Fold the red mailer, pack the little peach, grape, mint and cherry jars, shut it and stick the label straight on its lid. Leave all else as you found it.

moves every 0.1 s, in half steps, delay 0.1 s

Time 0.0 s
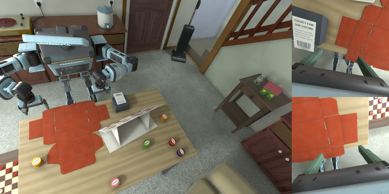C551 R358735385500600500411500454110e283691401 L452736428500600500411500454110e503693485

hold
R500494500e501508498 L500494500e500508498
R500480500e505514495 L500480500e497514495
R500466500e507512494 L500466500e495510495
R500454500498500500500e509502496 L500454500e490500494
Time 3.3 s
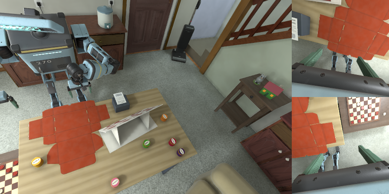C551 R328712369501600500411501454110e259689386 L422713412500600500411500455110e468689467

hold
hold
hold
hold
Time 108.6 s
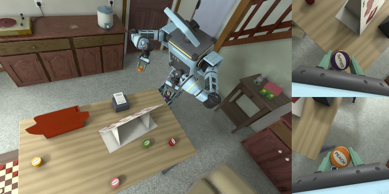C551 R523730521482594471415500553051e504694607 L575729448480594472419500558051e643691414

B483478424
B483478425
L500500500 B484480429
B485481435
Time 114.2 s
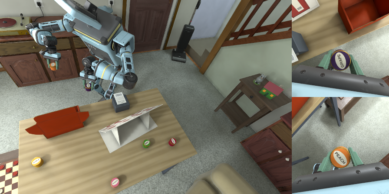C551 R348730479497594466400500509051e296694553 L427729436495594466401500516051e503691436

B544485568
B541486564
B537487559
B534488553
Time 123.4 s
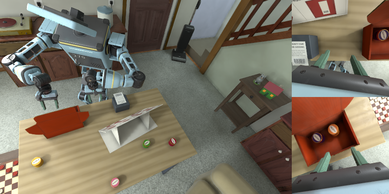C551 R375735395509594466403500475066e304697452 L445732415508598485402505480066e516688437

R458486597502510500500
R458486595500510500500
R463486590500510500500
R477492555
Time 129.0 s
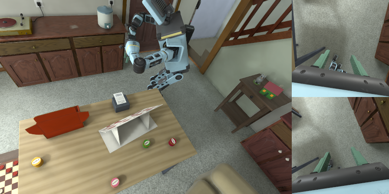C551 R492731623467594490471500596066e528697701 L496732539486598490467505594066e532688470

B433513538
R502498501500500500500 B433513538
B433514539
B434513539
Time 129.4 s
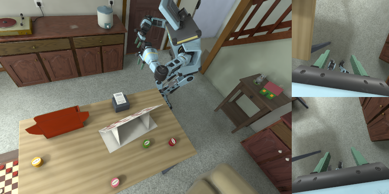C551 R519731605468594487460500592066e545697686 L532732522487598488456505590066e577688458

B435513538
B438513536
B443512533
B449511529
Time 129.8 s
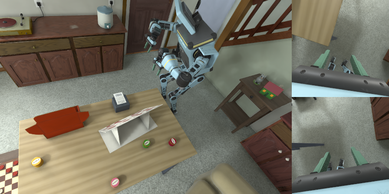C551 R546731590470594483450500587066e562697674 L569732510488598487446505584066e619688451

B456509526
B462508522
B470507518
B478505513
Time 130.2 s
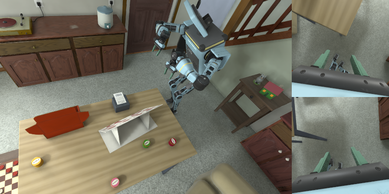C551 R565731583471594481444500583066e573697668 L594732504489598486440505580066e646688449

B486503508
B495501504
B502501505
B506503513
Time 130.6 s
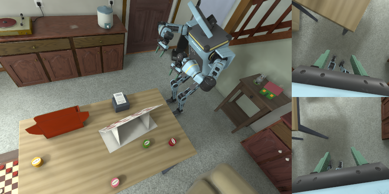C551 R570731580472594480442500581066e575697666 L601732503490598486438505578066e652688449

B510505523
B514507532
B518510541
B521512549
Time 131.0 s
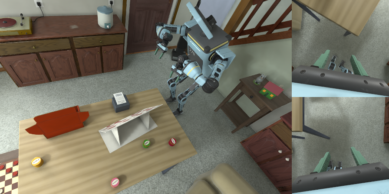C551 R568731570473594478437500578066e567697656 L602732494491598485433505574066e657688444

B524513556
B527514563
B529516569
B531517572
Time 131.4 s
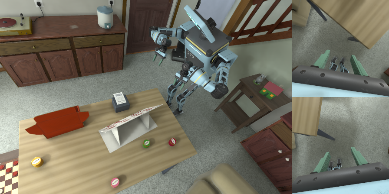C551 R564731540477594474425500566066e549697625 L611732472493598484422505562066e674688431

B532518576
B533519579
B534520579
B535520580
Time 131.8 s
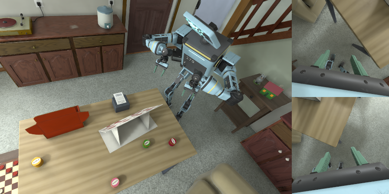C551 R569731495485594469410500544066e531697566 L632732441498598483408505540066e707688417

B534519578
B533518578
B531517574
B529516568
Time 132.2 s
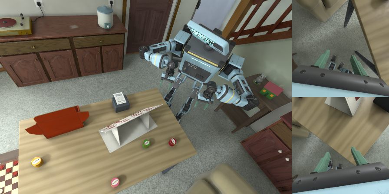C551 R581731459492594467403500524066e529697528 L654732420501598483402505519066e728688413

B527515562
B524513556
B521511550
B518509541
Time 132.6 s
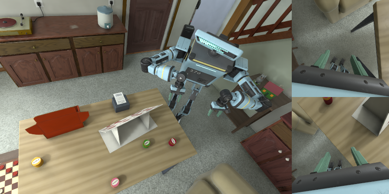C551 R601731427499594466400500503066e536697480 L681732404505599483400505498066e757688414

B514507533
B510505524
B506503514
hold
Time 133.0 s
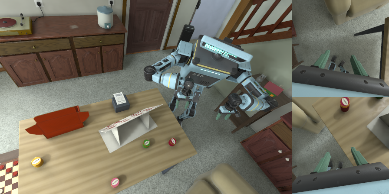C551 R611731415502594466400500494066e541697465 L693732400506599484401505489066e766688415

hold
R497502495500502500514 B500500500
R486516454500510500500
R478532411500520500500
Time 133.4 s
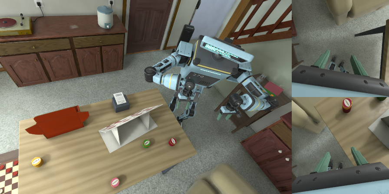C551 R611731413502594466400500495079e542697464 L693732400507598484401505489066e766688415

R471538394500524500500
R469538394500524500500
R469536392498526500500e538506462
R469536392498526500500e543504458
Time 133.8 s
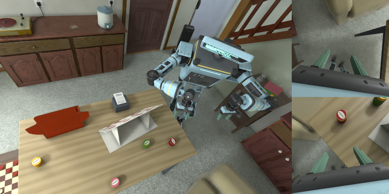C551 R606738393497594467401500510080e548700458 L694732400507598484401505488066e766688415

R469536392498526500500e551504456
R469538394498524500500e557504455
R472534398498524500500
R474532405498522500500
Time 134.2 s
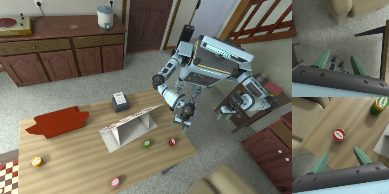C551 R600747370490594468404500529080e559701449 L694732400507598484401505488066e766687415

R482520435498516500500
R491508473
hold
hold
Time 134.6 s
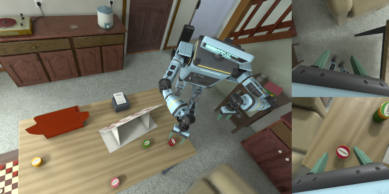C551 R597751356487594469408500540080e570701442 L694732399507598484401505489066e766688415

hold
hold
R501500498
R503500497
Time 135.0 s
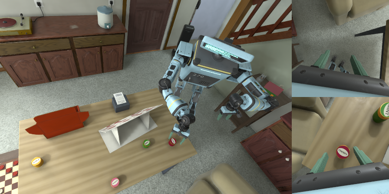C551 R597751356486594468408500540080e569701443 L694732400507598484401505489066e766688415

R503498497
hold
hold
R498506500
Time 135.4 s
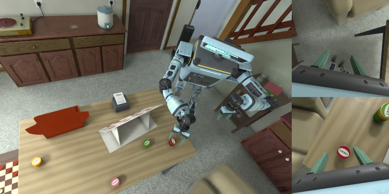C551 R597751355487594468408500540080e570701442 L694732400507598484401505488066e766688415

R494530501
R488556503
R490564502
R496554501
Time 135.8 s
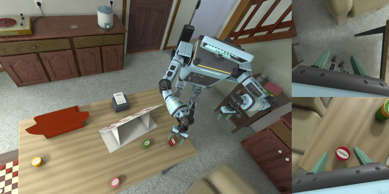C551 R596757356487594469408500540080e570704443 L694732400507598484401505488066e766688415

R500532500
hold
hold
hold
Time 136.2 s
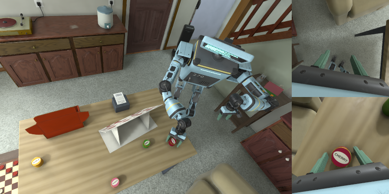C551 R595765355487594468408500540080e572707444 L694732400507598484401505488066e766688415

hold
hold
R498500500
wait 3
R500500502500500500463 L500500500500500500514
hold
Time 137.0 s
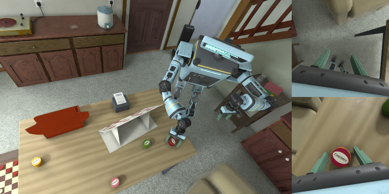C551 R595765355487594468408500540080e571707444 L694732400507598484401505488066e766688415

hold
hold
hold
hold
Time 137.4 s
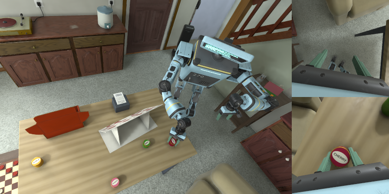C551 R595765356487594468408500540051e571708444 L694732400507598484401505488080e766688415

R500498498 L523500500498500500500
R500494498 L562498499496500501500
R504464501e491478496 L589496500494498501500
R512418505 L597494500494498501500
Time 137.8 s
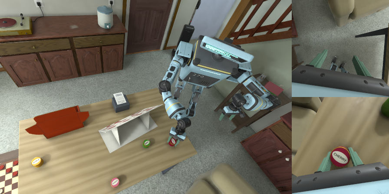C551 R595762356487594468408500540051e570706444 L705732400506598481401504488080e777687422

R516394523500496500500 L597494500494500500500
R520400548500492500500 L595496501492500500500
R523424575500486500500 L595496501492498500500
R526448597502482500500e438488540 L597496500494498500500
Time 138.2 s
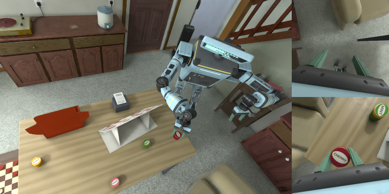C551 R599743363488594467407500536051e565700445 L723731400506597476401503487080e791686434

R526468611502480500500e437494547 L595496499494498501500
R524474613502478500500e444494547 L595494499494498501500
R525476615502476500500 L595494499494498500500
R527474615502478500500 L595496499492498500500
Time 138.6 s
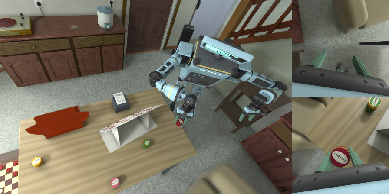C551 R604734390494594465402500518051e548698457 L747730400505596471401501486080e808681460

R527476615502478500500 L595496501492498500500
R527476615502478500500 L597494500494500500500
R520482590502482500500 L576496499496500499500
R511492543 L535498499
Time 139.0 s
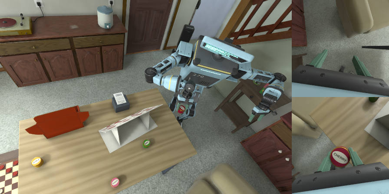C551 R609730412499594465400500504051e542697463 L765729401505594467401500485080e812677476

R502500510
hold
hold
hold
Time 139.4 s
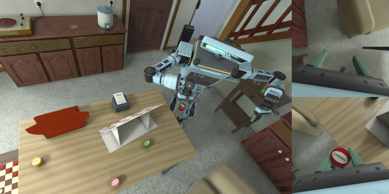C551 R609729415499594466400500502051e541697465 L767729401506594466401501485080e812676480

hold
R502500500
L498500500
hold
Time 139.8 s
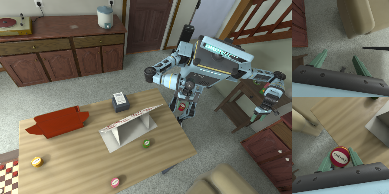C551 R609729415499594466400500502051e541697465 L767729401506594466401501485080e812676480

hold
hold
B500500498
B500499491
B501497481
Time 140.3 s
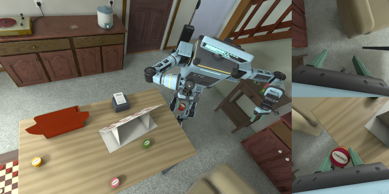C551 R609729415499594466400500503051e541697465 L767729401505594466401501485080e812676479

B501495471
R498500500 B501493462
Re498492500 B501492454
Le502508501 B502491447
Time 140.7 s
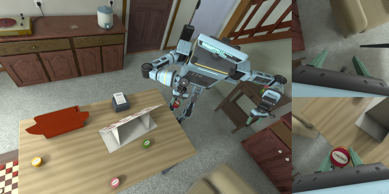C551 R594729423495594466401500514051e533697481 L749729390501594466400500497080e804676463

B502489440
B502488433
B502488428
B502487425
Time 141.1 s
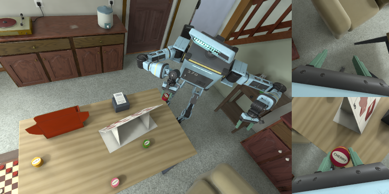C551 R575729438489594467405500531051e525696502 L722729379496594466401500514080e791677445

B502486421
B502486420
B502486420
B502487421
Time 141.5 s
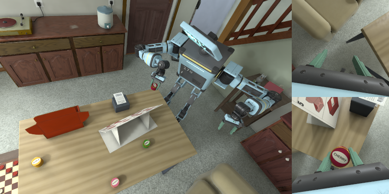C551 R550729467481594471417500555051e519696546 L676729371487594469408501540080e756677414

B501487423
B501487427
B502488432
B502490437
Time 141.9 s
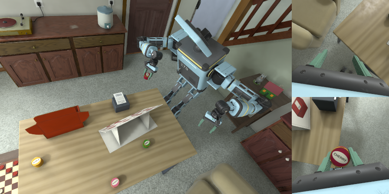C551 R536729496475594476431500573051e524696580 L637729375480594472420501560080e725677398

B502491444
L501500498500500502500 B501492451
B501493460
B501494469
